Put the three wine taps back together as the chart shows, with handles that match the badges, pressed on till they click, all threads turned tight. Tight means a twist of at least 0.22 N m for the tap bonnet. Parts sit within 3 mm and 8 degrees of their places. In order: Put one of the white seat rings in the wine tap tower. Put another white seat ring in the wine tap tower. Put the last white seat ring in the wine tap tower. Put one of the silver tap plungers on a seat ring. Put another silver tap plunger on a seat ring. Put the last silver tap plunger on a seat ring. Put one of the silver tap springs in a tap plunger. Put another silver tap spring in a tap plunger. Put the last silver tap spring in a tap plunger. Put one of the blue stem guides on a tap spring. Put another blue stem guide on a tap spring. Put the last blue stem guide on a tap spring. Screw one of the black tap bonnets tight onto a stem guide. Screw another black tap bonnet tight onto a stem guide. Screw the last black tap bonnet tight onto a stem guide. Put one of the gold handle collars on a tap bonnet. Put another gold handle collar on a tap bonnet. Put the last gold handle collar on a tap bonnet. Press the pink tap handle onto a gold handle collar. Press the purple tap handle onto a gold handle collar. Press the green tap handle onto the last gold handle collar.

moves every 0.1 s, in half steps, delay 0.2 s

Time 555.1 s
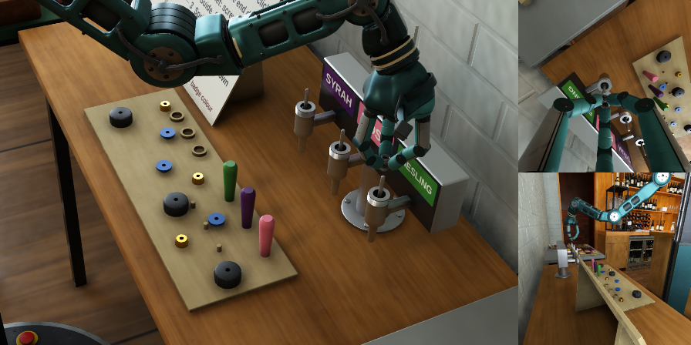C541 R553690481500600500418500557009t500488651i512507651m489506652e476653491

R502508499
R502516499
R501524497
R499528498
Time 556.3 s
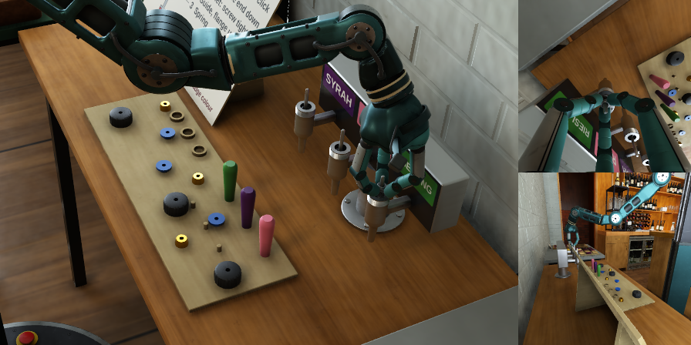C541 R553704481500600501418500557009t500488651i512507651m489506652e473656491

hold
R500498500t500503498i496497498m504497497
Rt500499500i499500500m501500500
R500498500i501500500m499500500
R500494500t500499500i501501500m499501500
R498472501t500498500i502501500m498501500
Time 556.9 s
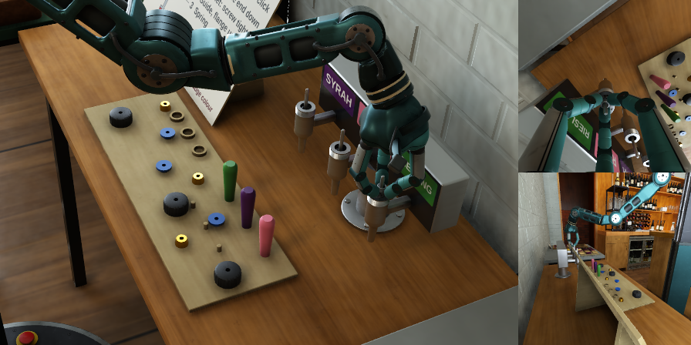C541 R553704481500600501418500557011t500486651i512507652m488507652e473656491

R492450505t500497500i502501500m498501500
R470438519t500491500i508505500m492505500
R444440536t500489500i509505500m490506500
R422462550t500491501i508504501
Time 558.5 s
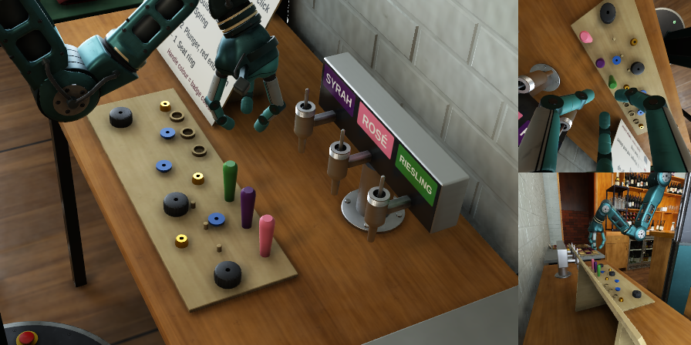C541 R499702518501600500417501556038t500473652i523513653m476514653e432680502

R421552551
R424558548
R429564548
R439574542
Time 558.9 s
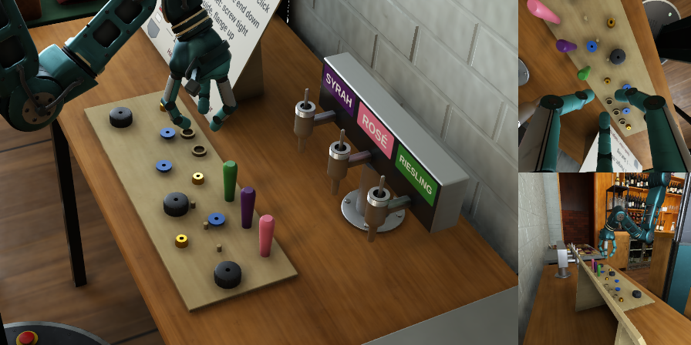C541 R481712529501600499417501556038t500473652i523513653m476514653e420682499

R449580532
R470572519
R488556508
R498532501
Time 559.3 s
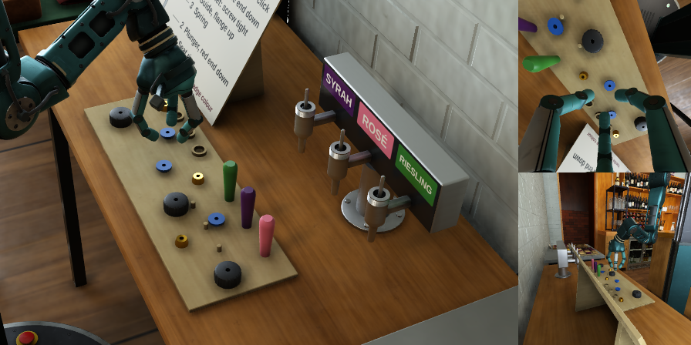C541 R469728537501600499417501556038t500473652i523513653m476514653e414683496

R500514500
hold
hold
hold
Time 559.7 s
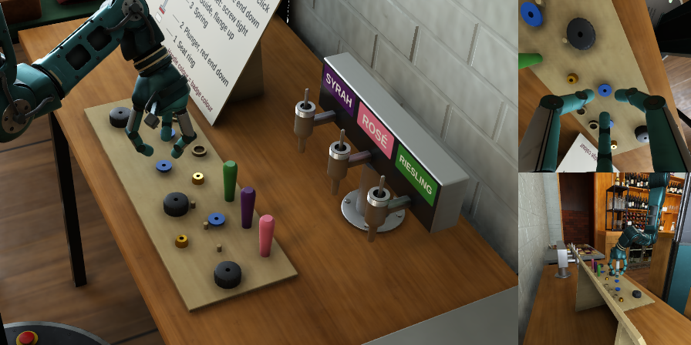C541 R468734538500600500417500556038t500473652i523513653m476514653e414683495

R502520499
R502538499
R499544498
R500536500
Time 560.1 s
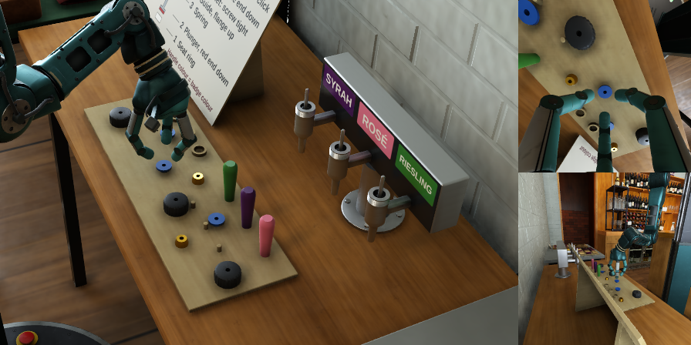C541 R469738537500600500417500556038t500473652i523513653m476514653e414683495

R500526500
R500516500
R500508500
hold
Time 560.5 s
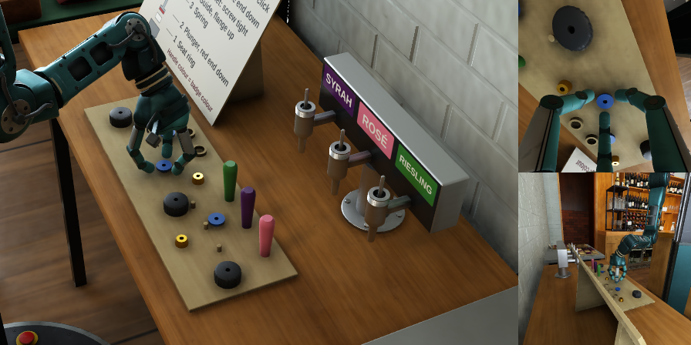C541 R469744537500600500417500556038t500473652i523513653m476514653e414683495

hold
R500502500t500503500i497499500m503498500
Rt500505500i496497500m505497500
Rt500505500
Rt500505500i495497500m505497500
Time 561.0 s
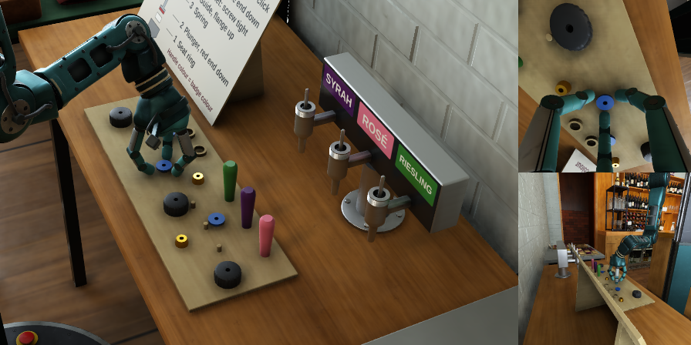C541 R469744538500600500417500556034t500476653i522512653m477513653e414683495

Rt500504500i496498500m506497499
Rt500503499i496498498m506497498
Rt500507497i491495495m510494495
Rt500511495i486492493m513492493
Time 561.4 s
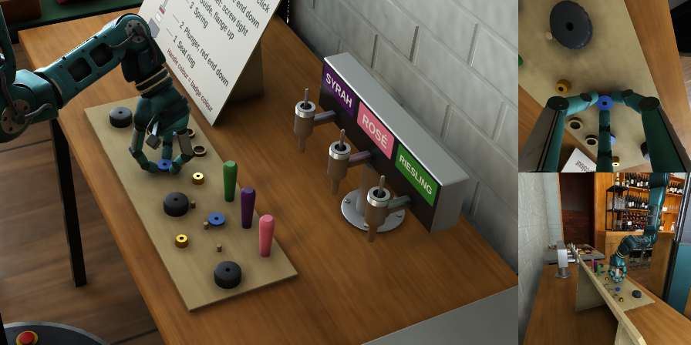C541 R469744538500600500417500556025t500480653i517510653m481511653e414683495

hold
hold
R500476500i488493494
R504448500m511493495
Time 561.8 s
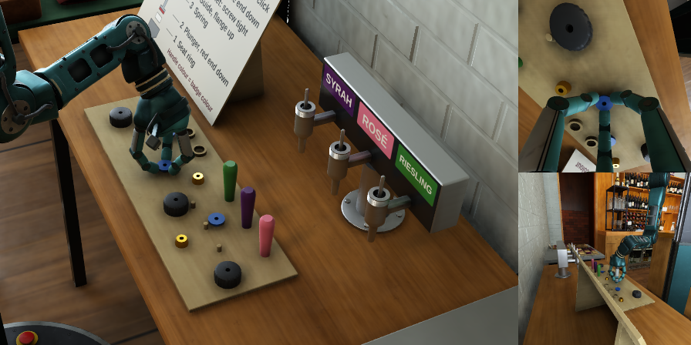C541 R469745537500600500417500556022t500481652i516509652m483510652e414683495

R516422499
R532410498
R548410498
R563416498i489492494
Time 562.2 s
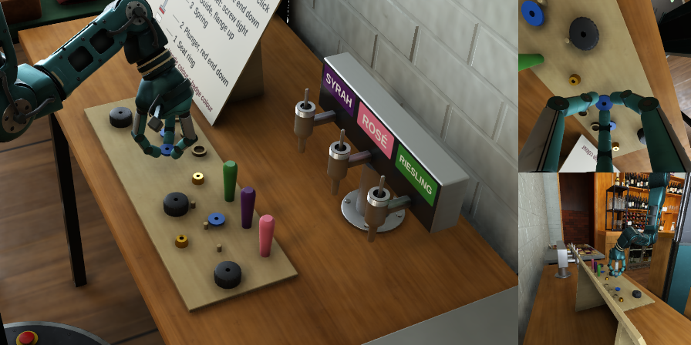C541 R472730537500600500417500556022t500481652i516509652m483510652e416683497

R572422497t500511495i489492494m511493495
R576426497i489492494m511493495
R578432495i489492494m511493495
R582434495i489491494m511493495
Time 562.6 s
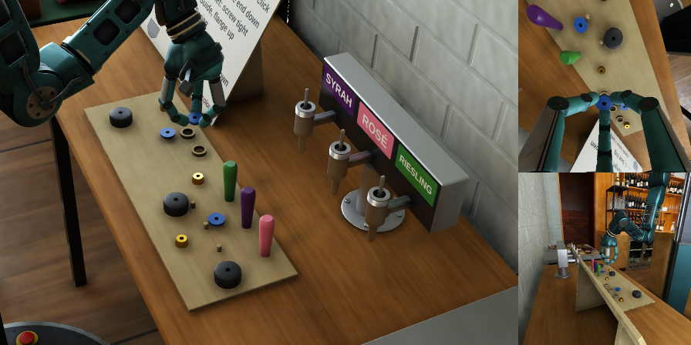C541 R486713536500600500417500556022t500481652i516509652m483510652e426680505

R584438494i489491494m511493495
R587440495i489491494m511493495
R589444495i489491494m511493495
R589448495i490491494m511493494
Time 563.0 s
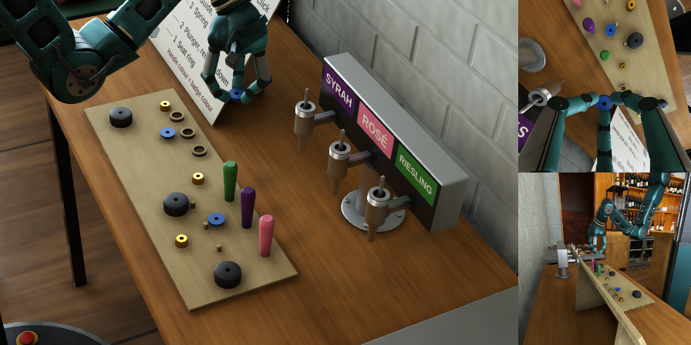C541 R504700535500600500417500556022t500481652i516509652m483510652e442674512

R592454496i490491494m511493494
R588464496i490491494m510492494
R566488496i490490494m510493495
R537514498i490490494m510493495
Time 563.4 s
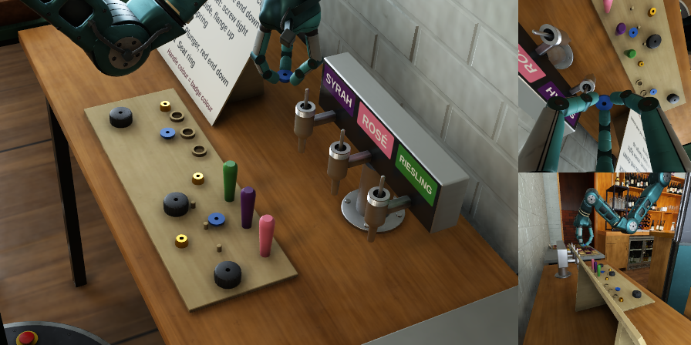C541 R523690534500600500417500556022t500481652i516509652m483510652e458664516

R513518499i490490494m510493495
R503508501i490490494m510492495
R500504500i490490494m510492495
Ri490490494m510492495
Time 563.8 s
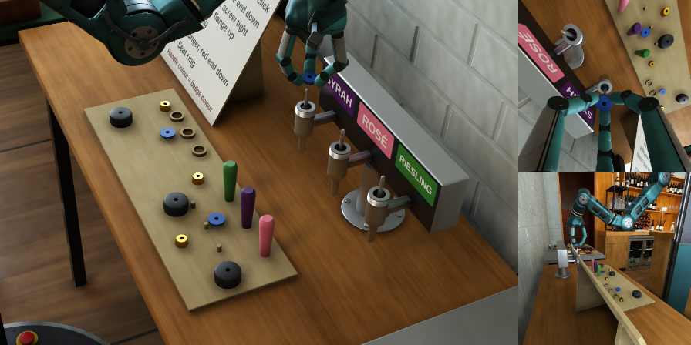C541 R528692533500600500417500556022t500481652i516509652m483510652e460662516

Ri490490494m510492495
Ri490490494m510492495
Ri490490494m510492495
R497508499i490490494m510492495
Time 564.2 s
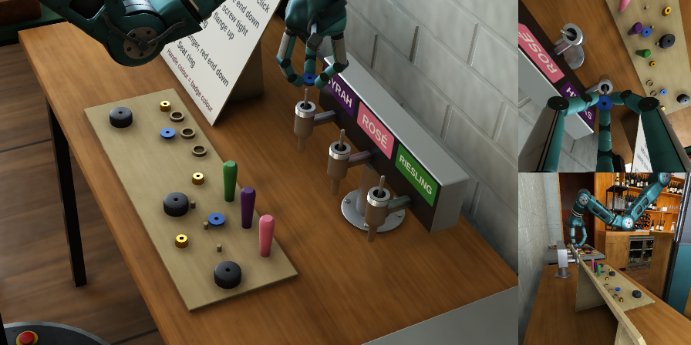C541 R528693533500600500417500556022t500481652i516509652m483510652e460662516

R497516499i490489494m509492495
R497520499t500512495i490489494m509492495
R500516500i491489494m509492495
R500510500i491489494m509492495
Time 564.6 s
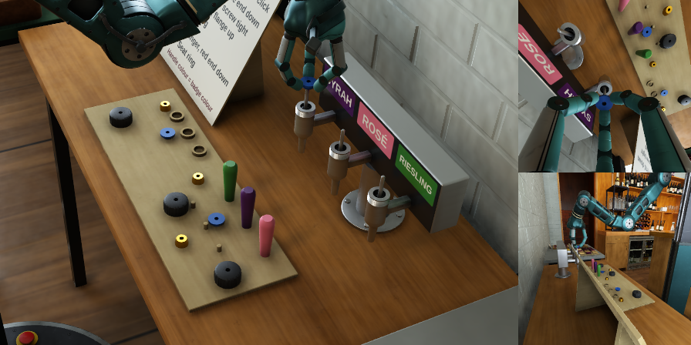C541 R528695533500600500417500556022t500481652i516509652m483510652e459663516

Rt500511495i490489494m509492495
Ri490489494m509492495
Ri490489494m509492496
R500502500i490489494m509493496
R500516500501500502500i490489493m509492495
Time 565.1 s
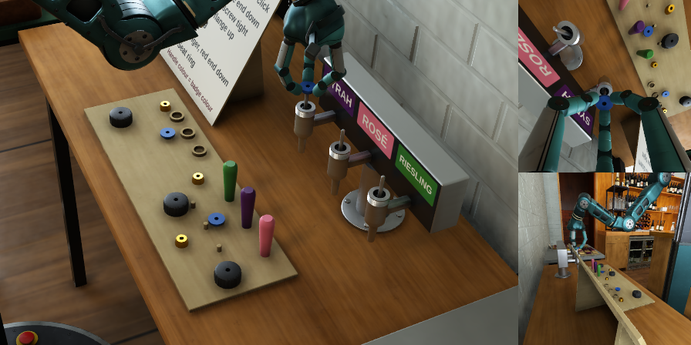C541 R528696533500600500417500556022t500481652i516509652m483510652e459664515

R500530500499500503500i491489494m509492495
R500534500i491489494m509492495
R500528500i491489494m509492495
R500520500i491489494m509492495
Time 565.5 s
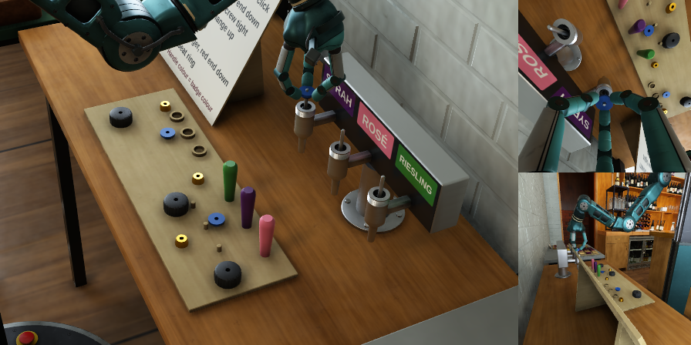C541 R528701533499600500417499556022t500481652i516509652m482510652e458664515

R500514500i491489494m509492495
R498508501i491489494m509492495
Ri491489494m509492495
R500500500i491489494m508492495
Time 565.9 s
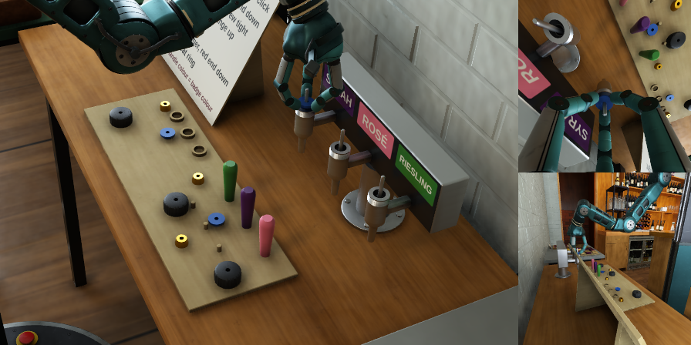C541 R528705533499600500417499556022t500481652i516509652m482510652e457665515

Ri491488494m508493496
Rt500508496i493492496m506494497
Rt500503499i498497499m502498499
R500498500t500499500i501500500m499500500
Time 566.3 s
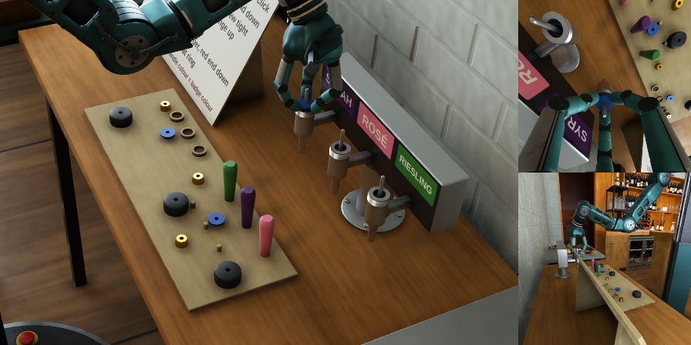C541 R528705533499600500417499556022t500481652i516509652m482510652e457665515

Rt500499500i501501500
R500494500t500498500i501501500m499501500
R498472501t500498500i502501500m498501500
R492448503t500495500i505503500m495503500
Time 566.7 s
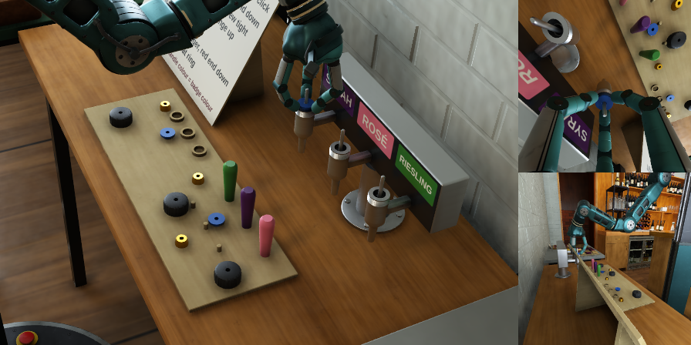C541 R528705533499600500417499556026t500479652i518510652m481511653e457665515

R468436513t500495500
R441438526i504502500
R417466537t500498500
R404498542
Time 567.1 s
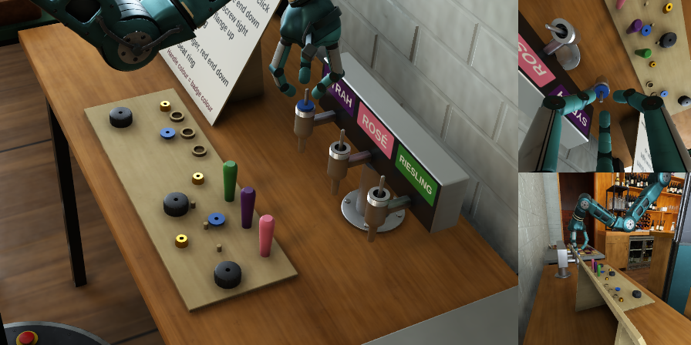C541 R524694535500600500417500556036t500474652i522513652m477513653e456665517

R400524545
R402538544
R407548540
R410552541
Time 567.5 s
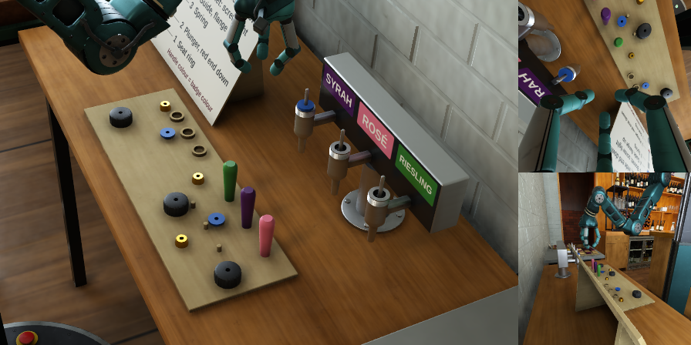C541 R504694545500600500417500556038t500473652i523513652m476514653e444671519

R413558539
R415564538502500499500
R420570534
R428576532
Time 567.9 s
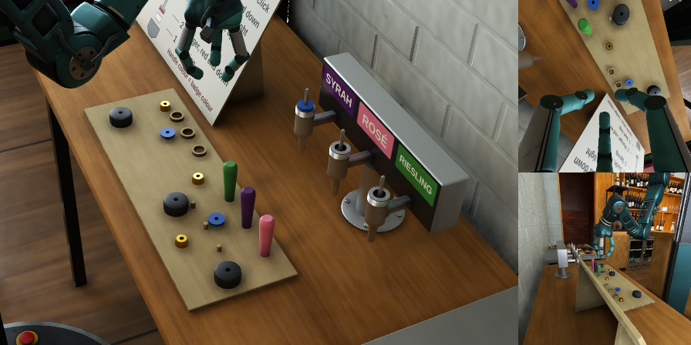C541 R485706553500600499417500557038t500473652i523513652m476514653e431677517

R441586526
R455592519
R474580512
R489558505
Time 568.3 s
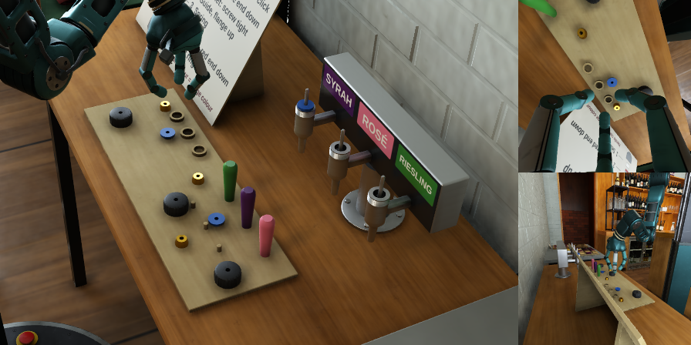C541 R471723560500600500417501556038t500473652i523513652m476514653e423679514

R498532501
R500514500
hold
hold
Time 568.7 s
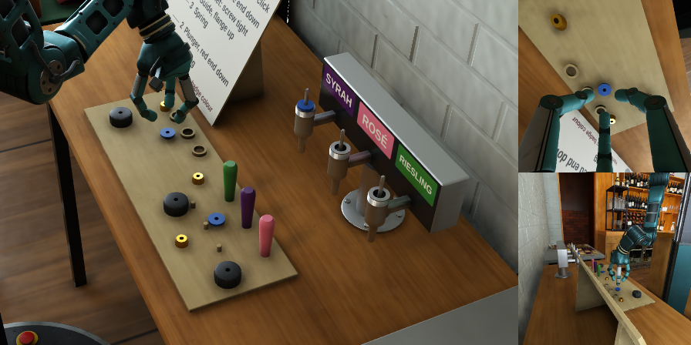C541 R468734561500600500417500556038t500473652i523513652m476514653e422679513

hold
R502520499
R502540499
R500544500
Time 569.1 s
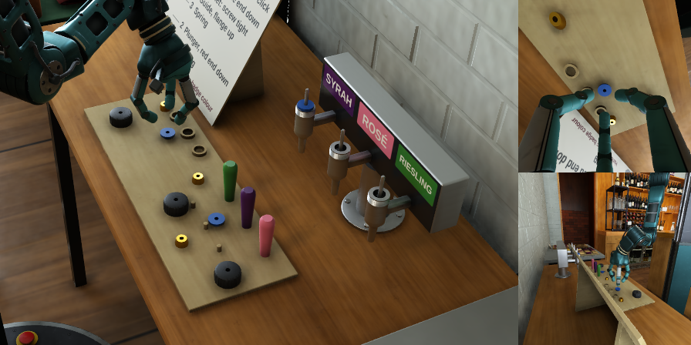C541 R468735561500600500417500556038t500473652i523513652m476514653e422679513

R500538500
R500528500
R500518500
hold
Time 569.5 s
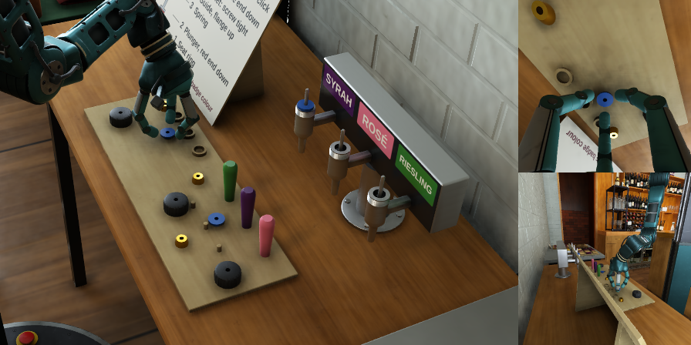C541 R468744561500600500417500556038t500473652i523513652m476514653e422679513

hold
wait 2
Rt500503500i498499500m502499500
R500502500t500505500i496498500m504498500
Rt500505500
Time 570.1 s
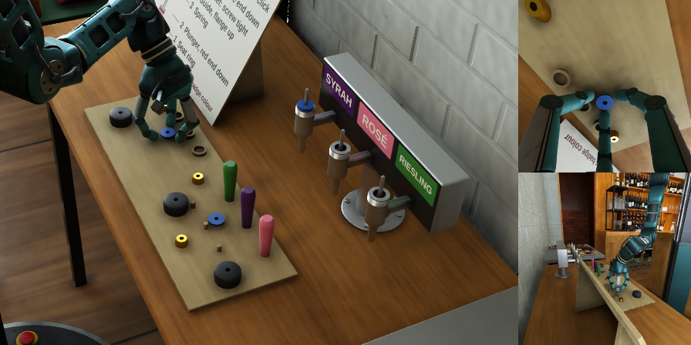C541 R468744561500600500417500556037t500473652i523513652m476514652e423679513

Rt500505500i496498500m505497500
Rt500504500i496498500m505497500
Rm505497499
R500504496i498499499m504498498
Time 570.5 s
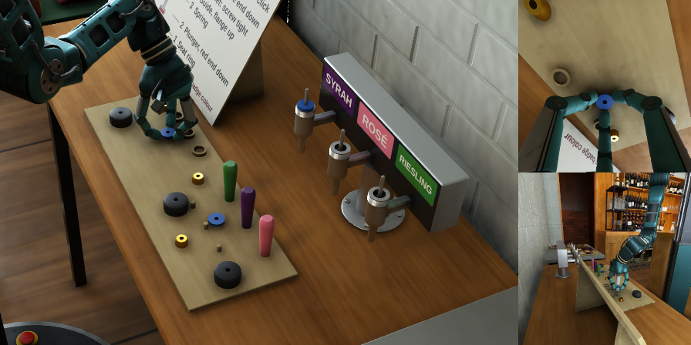C541 R468744561500600501417500556028t500480652i519511652m478513653e423679513

Rt500505497i493496496m508496496
Rt500509495i489493494m511494494
Rt500510495i487493493m512493494
Ri488493494
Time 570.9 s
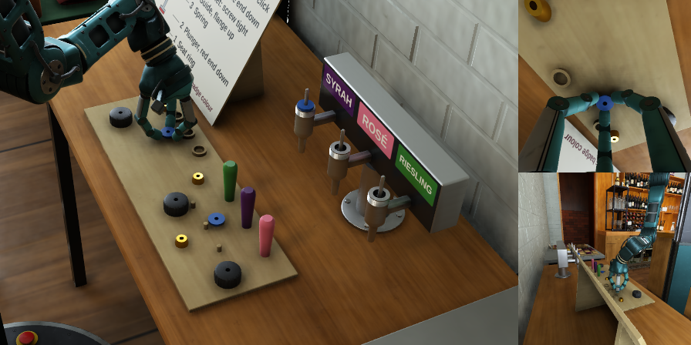C541 R469745561500600500417500556023t500481651i517510651m482510651e423679513

Rm510494495
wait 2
R500474500
R505446497
R519424485
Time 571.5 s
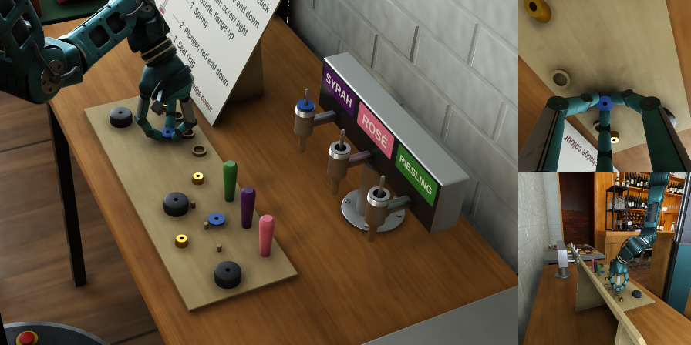C541 R468743561500600500417500556022t500482651i517510651m483510651e422679513

R535416473
R550418463
R562426456
R569434451
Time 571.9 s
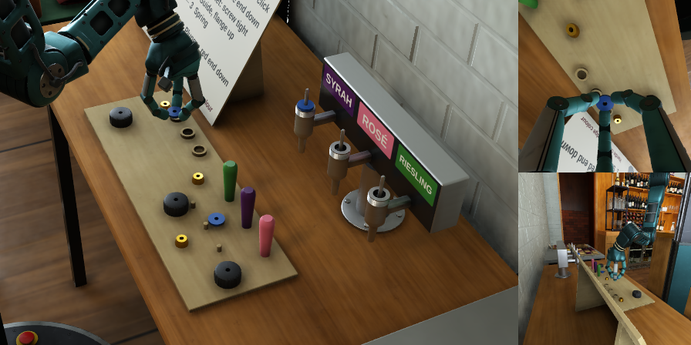C541 R475726556500600501417500556022t500482651i517510651m483510651e424680511

R572438449
R574444448
R574448445
R576450444
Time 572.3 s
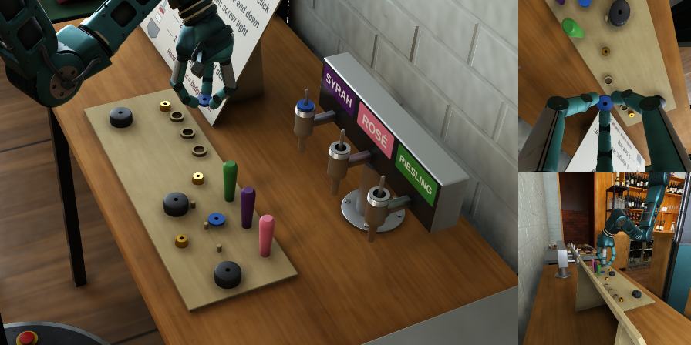C541 R490713545500600501417499556022t500482651i517510651m483510651e431678511

R578450443i489492494m510494496
R578454443i489492494
R579456442i489492494
R579458442i489492494
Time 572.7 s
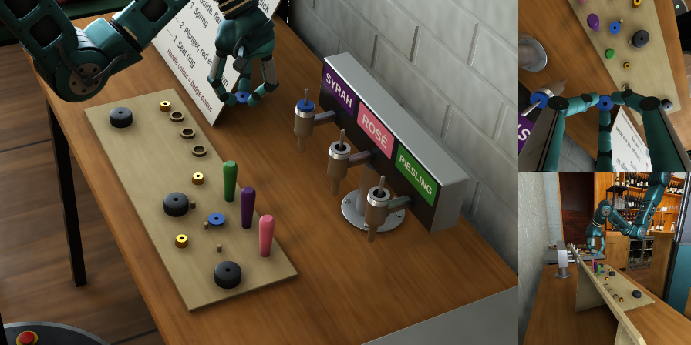C541 R506702533500600500417500556022t500482651i517510651m483510651e442675511

R579460442i489492494
R581464441i489492494
R581466441i489491494
R581470441i489491494
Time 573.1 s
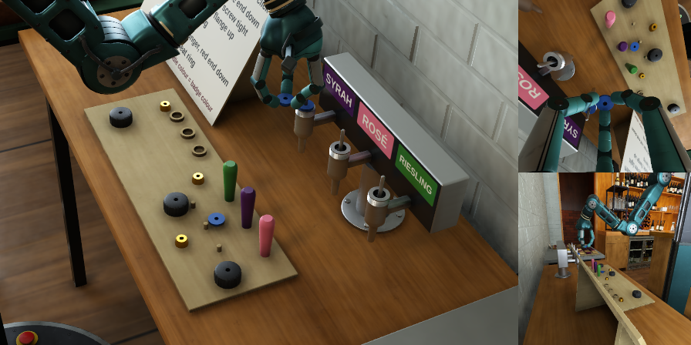C541 R523694520500600500417500556022t500482651i517510651m483510651e455668509

R578478443i489491494
R557498459i489491494
R533516477i489491494m510494495
R513518491i489491494
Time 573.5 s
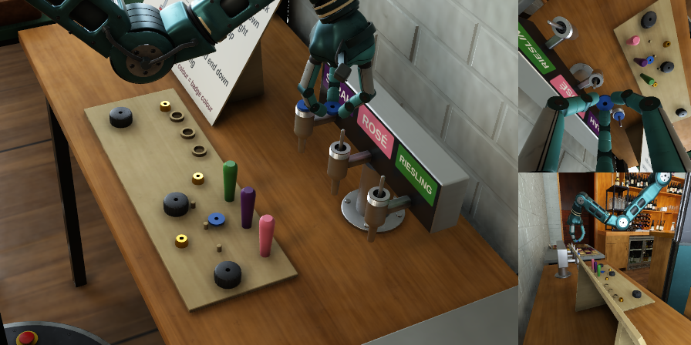C541 R539690509499600500417499556022t500482651i517510651m483510651e467661504

R503508498i489491494
Ri489491494
R498502501i489491494
R500502500i489491494
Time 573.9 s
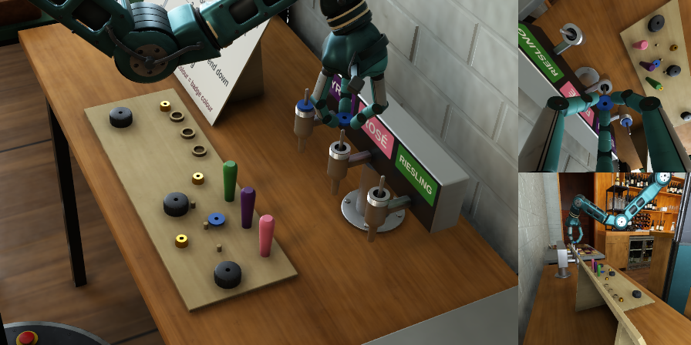C541 R540692507500600500417500556022t500482651i517510651m483510651e467661504

Ri489491494
Ri489491494
R500508500i489491494
R500518500i489491494
R500520500i489491494
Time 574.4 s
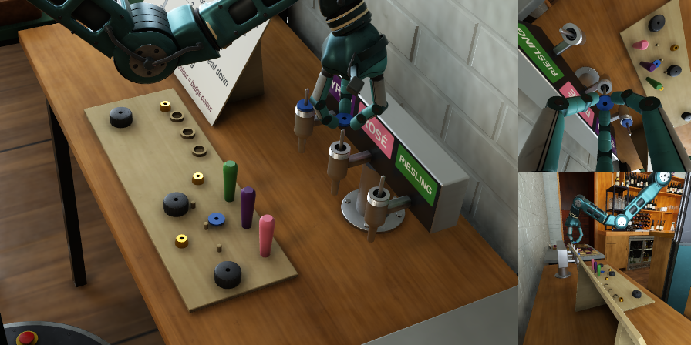C541 R541693507500600500417500556022t500482651i517510651m483510651e467661504

R502516499i489491494
Ri489490494
R499504498i489490494
Ri489490494
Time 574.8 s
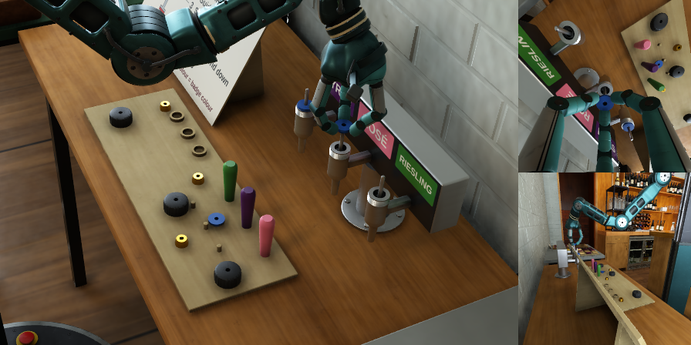C541 R541696507500600500417500556022t500482651i517510651m483510651e466662503

Ri489490494
R500502500i489490494
R501516502501500502500i489490494
R501530502504500502500i489490494
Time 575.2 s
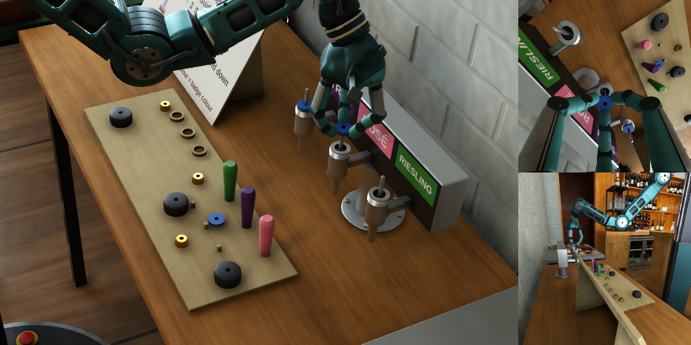C541 R541697507500600500417500556022t500482651i517510651m483510651e466662503

R500532500i489490494
R499528498i489490494
R498522501i489490494
R498516501i489490493
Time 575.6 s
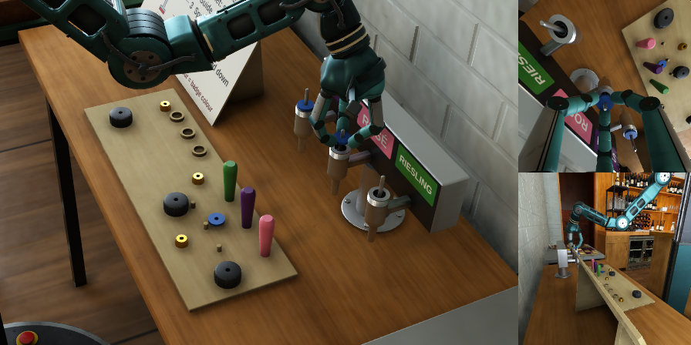C541 R541703507499600502417498556022t500482651i517510651m483510651e465663503

Ri489490493
R500504500i489490493m509494495
Ri490490494
Ri490490494m509494496
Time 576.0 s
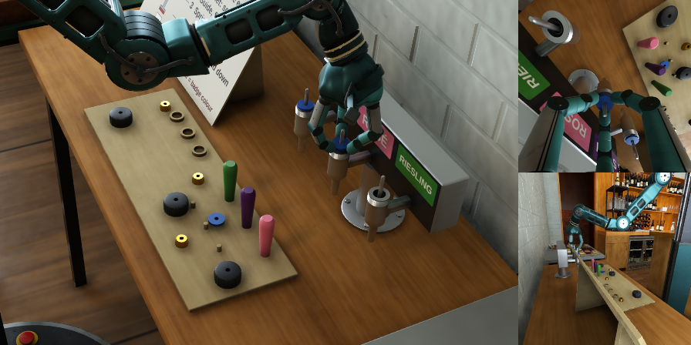C541 R541705507499600502417498556022t500481651i517510651m483510651e464663503

Rt500507497i492492495m507496497
R500502500t500502499i497497499m502498499
R500500500t500499500i501500500m499500500
Rt500499500
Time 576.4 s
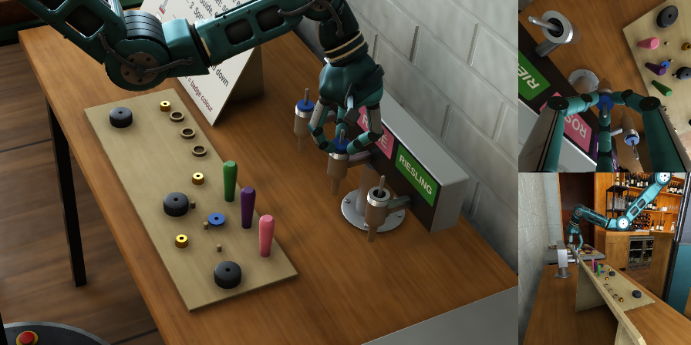C541 R541705507499600502417498556023t500481651i517510651m483510651e464663502

R497498499500502500500t500498500i501501500m499501500
R484484494500506500500t500498500i502501500m498501500
R464470488500512500500t500496500i503502500m497502500
R433470481498522501500
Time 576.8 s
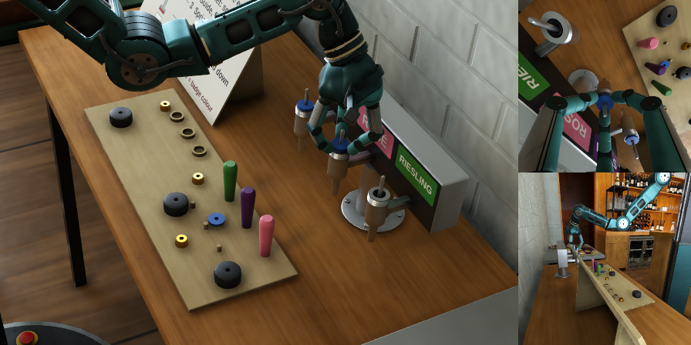C541 R539704507499600502419498558027t500478652i519511652m481511651e463664502

R407484477498530501500t500497500i503502500
R392502479498532501500t500497501m498501501
R390518485498534501500m498501501
R396536493498534501500i501501501
